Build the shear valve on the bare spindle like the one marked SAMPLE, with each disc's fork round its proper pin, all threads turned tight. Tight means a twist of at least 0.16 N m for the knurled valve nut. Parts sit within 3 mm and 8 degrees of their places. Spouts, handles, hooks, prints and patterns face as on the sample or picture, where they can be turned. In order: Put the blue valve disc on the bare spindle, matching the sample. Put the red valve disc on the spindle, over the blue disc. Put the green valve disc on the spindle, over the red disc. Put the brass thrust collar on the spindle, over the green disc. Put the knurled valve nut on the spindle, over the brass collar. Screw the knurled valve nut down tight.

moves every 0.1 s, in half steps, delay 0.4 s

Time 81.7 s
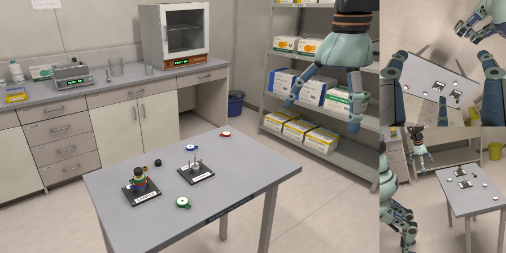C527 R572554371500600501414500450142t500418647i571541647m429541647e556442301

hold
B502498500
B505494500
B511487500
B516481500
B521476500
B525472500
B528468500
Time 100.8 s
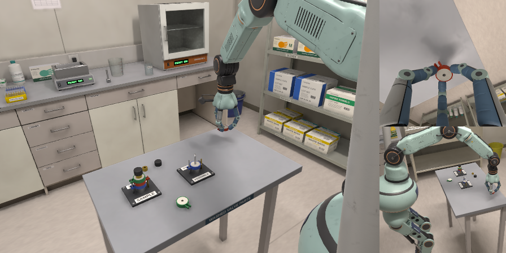C527 R529617475500600500538500593030t500479645i522512646m480510646e549499411

R472484451500412500500
R473486449498412499500
R470486450498410499500
R472484451498410499500
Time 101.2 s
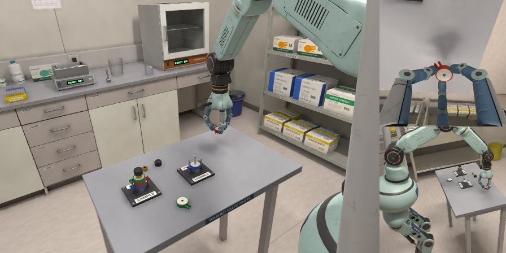C527 R523613464500600501472499596030t500479645i522512646m480510646e546490406

R472486451498410501500
R472486451498412501500
R472484451500410500500t500510496i484492493m516494493
R472486451500412500500
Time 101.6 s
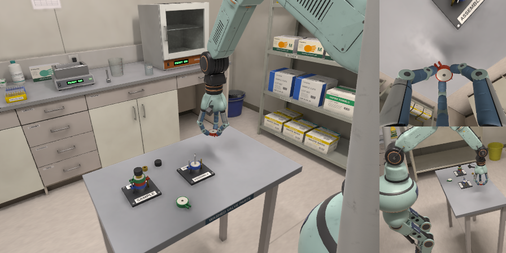C527 R517610453500600500418500557030t500479645i522512646m480510646e542483400

R472486451498412501500
R472486451498410501500
R470486450500412500500
R472490446500414500500
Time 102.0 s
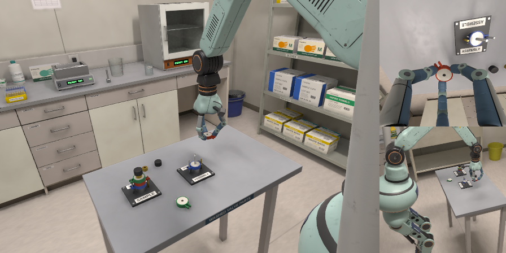C527 R512607443500600501400500501030t500479645i522512646m480511646e540479395

R468494443498426499500
R468502443498442499500
R479514463499468502500
R492522483
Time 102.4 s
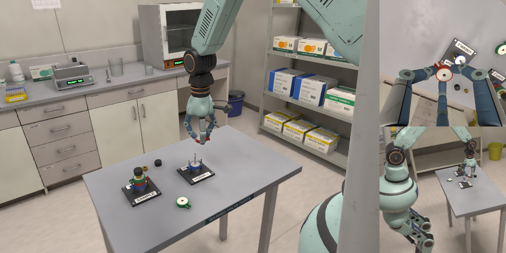C527 R505604430500600500426500432030t500480645i522512646m480511646e537473388

R499516498500498500500i483493493m517494493
hold
hold
hold
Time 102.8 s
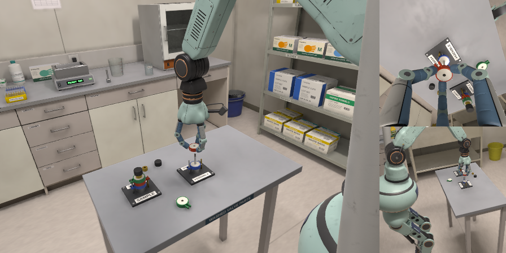C527 R500607422500600500448500415030t500480645i522512646m480511646e533473385

R500500500
hold
hold
R502502501500494500500
R506506502500486500500
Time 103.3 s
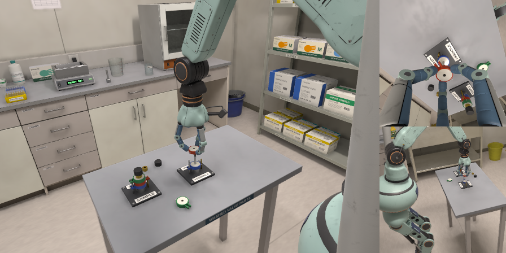C527 R500608422500600500448500414030t500480645i522513646m480511646e533473385

R504508501
R502506501
R500508500
R500512500m518494492
R500514500
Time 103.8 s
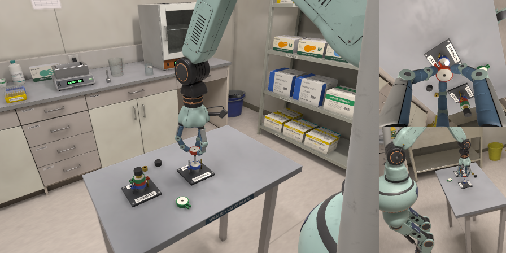C527 R501609422500600500454500411030t500480645i522513646m480511646e533474386

R500514500
R500512500
R500510500
hold
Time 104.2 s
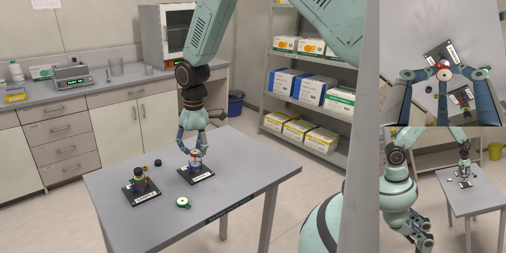C527 R501611422500600500454500411030t500480645i522513646m480511646e532476387

R500506500
hold
hold
R500504500
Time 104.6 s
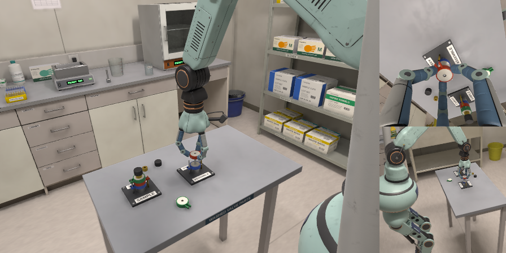C527 R500613422500600500454500411030t500480645i522513646m480511646e532477387

R499504502
hold
R499504502
R500504500
R500508500
R500514500t500508497i482492492m517495492
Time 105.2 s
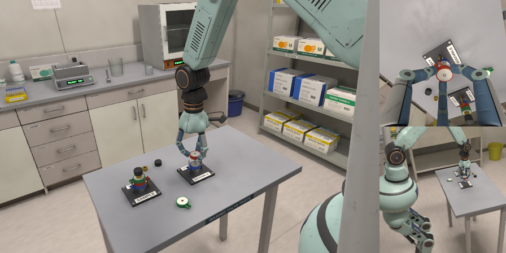C527 R500613422500600500454500411030t500480645i522513646m480512646e531477388

R500520500
R501522498
R501520498
R500516500
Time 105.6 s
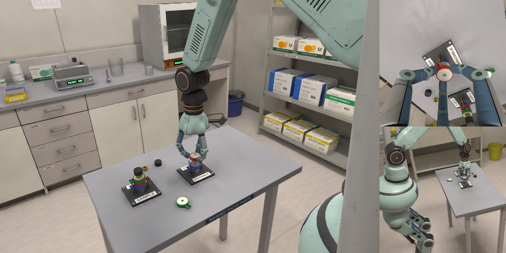C527 R500615422500600500454500411030t500480645i522513646m480512646e531478388

R500512500
hold
hold
Rt500506498i486495495m513496495
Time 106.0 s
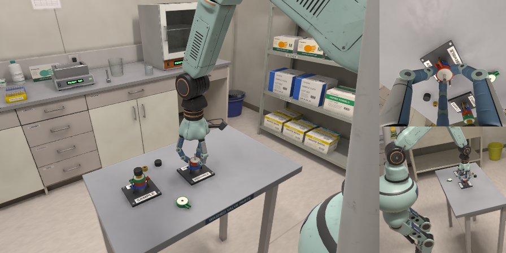C527 R500619422500600500454500411030t500480645i522513646m480512646e530481390

R500500500t500502499i495498498m505498498
Rt500499500i501500500m499500500
R500496500t500497500i503501500m497502500
R500486500t500495500i504502500m496503500
R500474500t500486500i509506500m490506500
R500454500t500488501i507504500m492505501
R499436498i504502500
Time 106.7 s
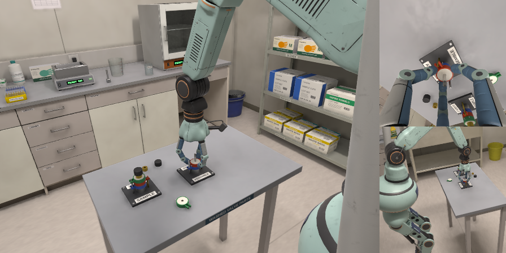C527 R500620422500600500454500411033t500479646i524514646m479512646e529482390

R496428484500504500500
R492432471498510499500m499500500
R484462446498514499500i499500500
R478496423500516500500
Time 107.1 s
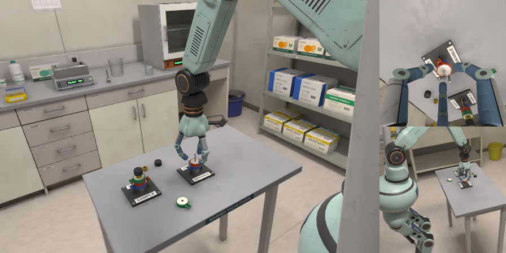C527 R500614422500600500454500411051t500468646i530518646m472517646e531478388

R475526414500516500500
R476544416500516500500
R477554421500516500500
R478556423500514500500
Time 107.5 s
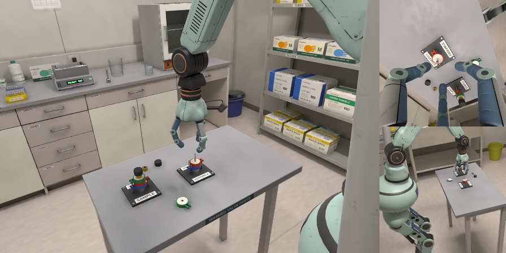C527 R498601413500600500447500415055t500465647i531518646m470518647e533467378

R483556435498512499500
R486550453498508499500
R493540473
R498530491499502502500
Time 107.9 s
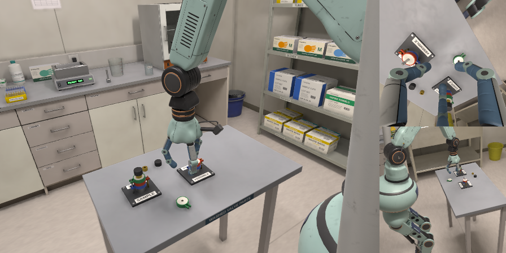C527 R493609397500600501438501422054t500465647i531518646m470518647e527470375

R501516498
hold
hold
hold
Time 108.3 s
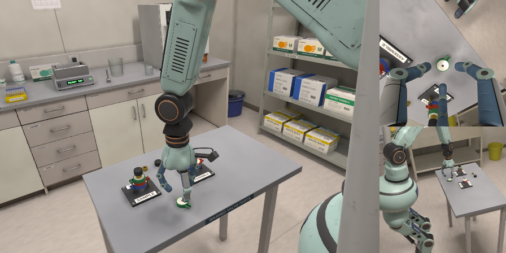C527 R490621386501600500433500426054t500465647i531518646m470518647e517478374

hold
R500512500
R498524499500498500500
R498526501
R498522501
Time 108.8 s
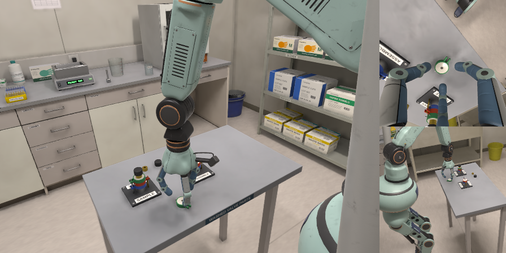C527 R490622386500600500433500426054t500465647i531518646m470518647e517478374

R500520500
R500518500
R500512500
hold
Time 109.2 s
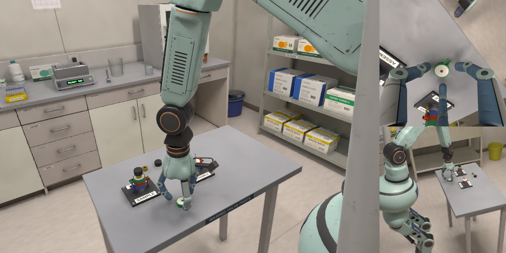C527 R490627386500600500433500426054t500465647i531518646m470518647e515482375

Rt500499500
Rm499500501
Rt500506500i495497500m504497500
R500502500t500511500i490494500m509494500
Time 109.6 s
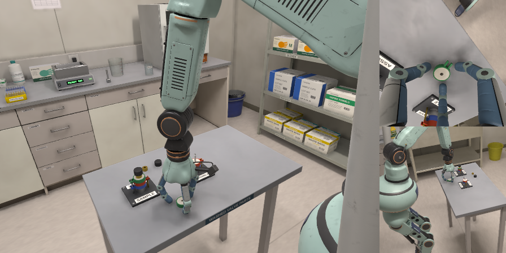C527 R490629386500600500433500426054t500465646i531518646m470517646e514484376

Rt500512500
Rt500502500i498499500m502499500
Rt500507498i492495497m508496497
Rt500511495i486492493m513493494
Rt500513495i484491493m516491493
Rt500513495i487491494m512492495
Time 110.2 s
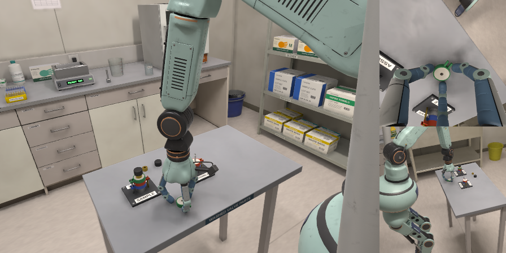C527 R490629386500600500433500426037t500474647i523514647m477513646e514484376

hold
hold
R500498500
R500486500
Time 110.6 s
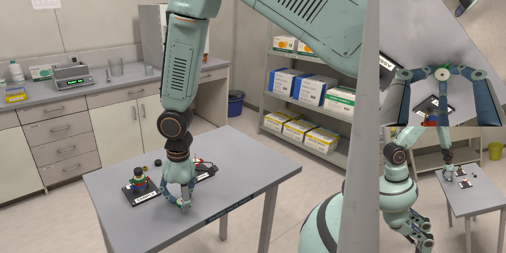C527 R490630386500600500433500426030t500476646i519513645m481512644e514484376

R501472502500504500500
R504454514500520500500i489490494
R508442529500542500500
R513442543500564500500
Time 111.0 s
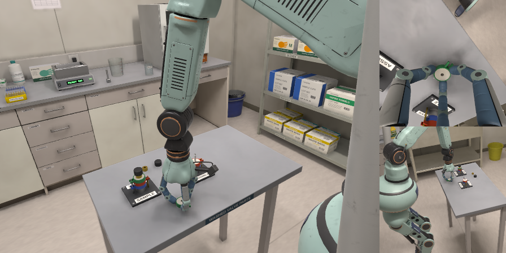C527 R490628386500600500433500426030t500476646i519513645m481512645e514483376

R514448552501580498500
R515452556501588498500m510491495
R517456559500588500500
R516458561500588500500
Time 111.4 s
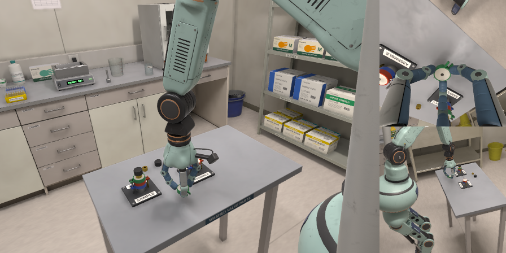C527 R491617392499600500414500449030t500476646i520512645m481512645e522474375

R516462561501588498500i490489495
R517464563501588498500
R517472565502586499500
R516496561502576501500
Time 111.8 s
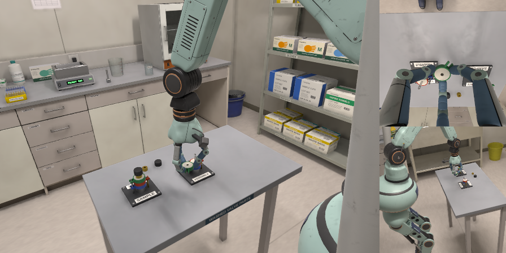C527 R495607405500600500401500513030t500476646i520512645m481511645e530469377

R514520552500562500500
R508530529500536500500
R504530509
R502518501
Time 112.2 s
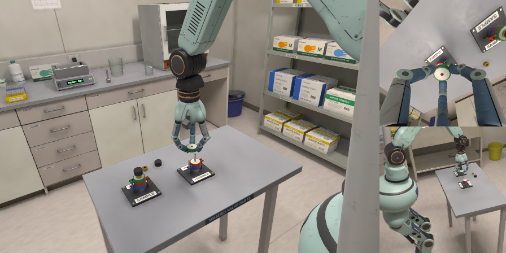C527 R499602418500600500428500570030t500475646i520512645m481511645e534469381

Rm509491495
R500500500500500500500
hold
hold
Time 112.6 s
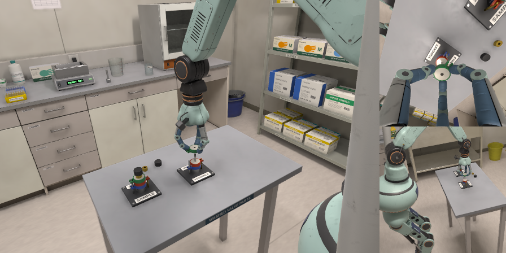C527 R500607422500600500440500580030t500475646i520511645m481511645e533473385

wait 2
R501502498
R499506496
R499508498i490489494m508491495
R500508500
R500510500
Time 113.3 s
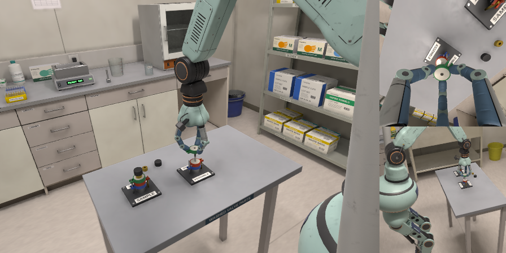C527 R500607422500600500440500580030t500475646i520511645m481511645e533474385

R500512500
R500512500
R500514500
R500514500
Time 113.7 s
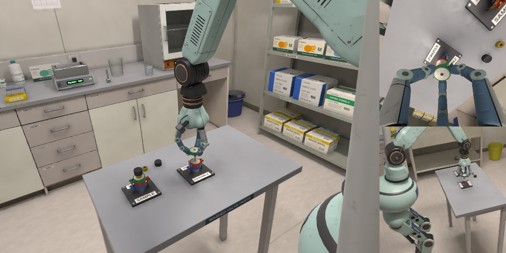C527 R500609422500600500440500580030t500475646i520511645m481510645e532475386

R500512500i491489495m507491496
hold
hold
R502506501
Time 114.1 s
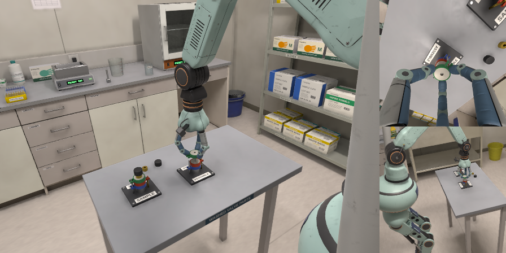C527 R500612422500600500440500580030t500475646i520511645m481510645e531477387

R502504501
hold
R501502502
R500504500
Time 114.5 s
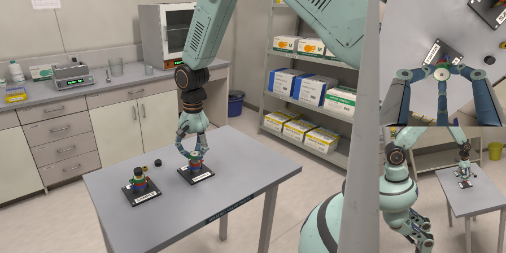C527 R500613422500600500440500580030t500475646i520511645m481510644e531477387

R498508499
R500512500
R500514500t500514494i492489495m506492497
R501514498
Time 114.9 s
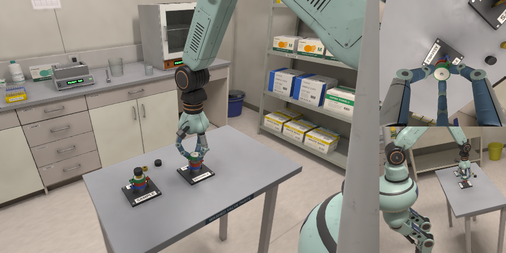C527 R500613422500600500440500580030t500475646i520511645m481510645e531478388

R501512498
R500506500
R500502500
hold
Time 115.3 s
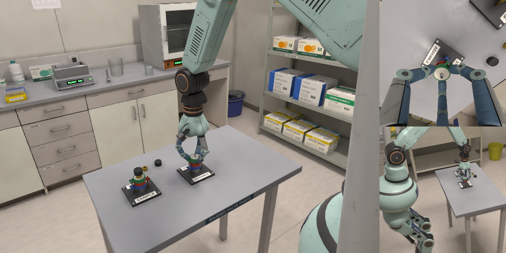C527 R500616422500600500440500580031t500475646i520511645m481510645e530480389

hold
Rt500508497i496494497m503496498
R500500500t500501500i499500500m501500500
Rt500498500i502501500m498501500
R500498500t500496500i504502500m496502500
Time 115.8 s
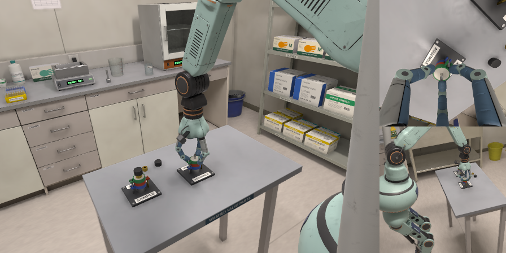C527 R500617422500600500440500580031t500474646i520511645m481510645e530480389

R500486500t500491499i509505500m490505500
R498470499t500491500i510505501m489506501
R489452501500496500500t500495500i507504501m492505501
R474442505500488500500i503502501
R442460508500478500500t500501500
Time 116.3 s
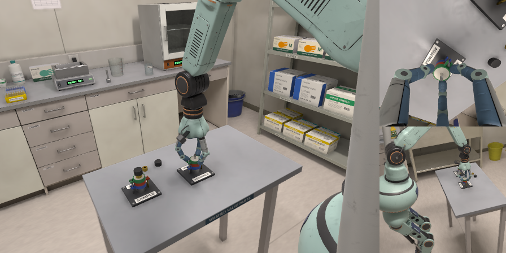C527 R500617422500600500440500580037t500471647i522513645m479512645e530479389

R414488511500470500500
R403514514501466498500
R401530513500464500500
R401538511499464502500
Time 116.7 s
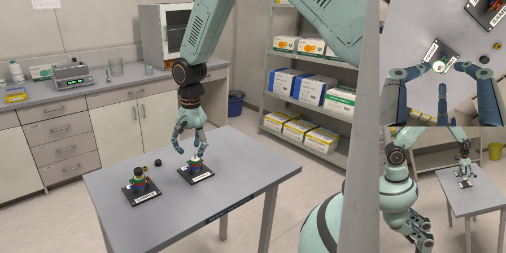C527 R496606423500600500435500576054t500464646i530517647m470517646e531475385

R403542512499464502500
R418544512500472500500
R433546508502478501500
R459540505501488502500
